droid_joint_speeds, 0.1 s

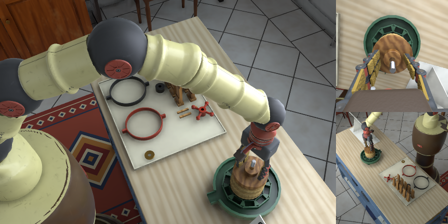R joints 33 40 20 75 -1 45 -36, 601 -385 180, 0 0 -100, 6 -100 0, 60. Torso joints 382. Base. Camera 127 -645 1163, 34 48 -81, 78 -62 -5

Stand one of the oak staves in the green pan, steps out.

[0.00, -0.06, -0.02, 0.02, 0.00, 0.07, -0.01, 0.54, 0.000, 0.000, 0.000, 0.00]
